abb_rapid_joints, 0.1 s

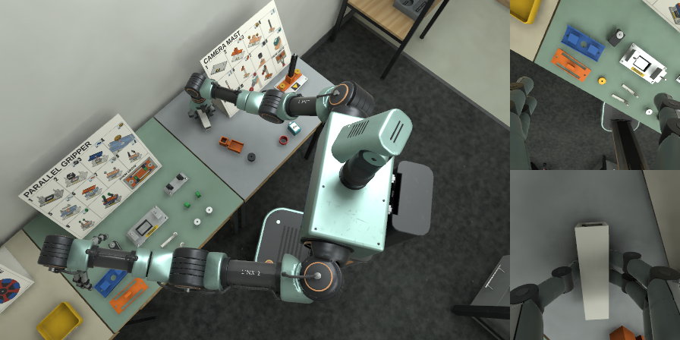R joints 36 13 46 10 -83 134, 589 -366 27, 0 0 -100, -80 -60 0, 22, tips 0 -20 145, 12 18 146, -12 18 146. L joints 71 8 34 3 -105 83, 695 319 306, 0 0 -100, 0 -100 0, 126, tips 0 75 145, 12 -74 147, -12 -74 147. Torso joints 835. Base. Camera 241 320 1434, 5 -33 -94, -97 -23 3
T_ROB_R: MoveAbsJ [36.5,13.1,45.8,10.5,-82.7,134.0], vmax, fine, tool0;
T_ROB_R: g_MoveTo 21.6;
T_ROB_R: Set_thumb [0.0,-20.3,144.6];
T_ROB_R: Set_index [11.5,18.4,146.2];
T_ROB_R: Set_middle [-11.5,18.3,146.4];
T_ROB_L: MoveAbsJ [71.2,7.7,33.7,2.5,-104.9,83.3], vmax, fine, tool0;
T_ROB_L: g_MoveTo 126.1;
T_ROB_L: Set_thumb [0.0,75.1,145.5];
T_ROB_L: Set_index [11.5,-74.1,146.5];
T_ROB_L: Set_middle [-11.5,-74.1,146.5];
Set_torso [834.9];
Set_base [0.0,0.0,0.0];

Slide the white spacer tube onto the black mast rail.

T_ROB_R: MoveAbsJ [34.7,14.1,53.5,11.8,-87.2,134.3], vmax, fine, tool0;
T_ROB_R: g_MoveTo 6.9;
T_ROB_R: Set_thumb [0.0,8.0,130.5];
T_ROB_R: Set_index [11.5,-3.1,137.0];
T_ROB_R: Set_middle [-11.5,-4.4,136.6];
T_ROB_L: MoveAbsJ [71.1,7.7,33.9,2.5,-105.1,83.3], vmax, fine, tool0;
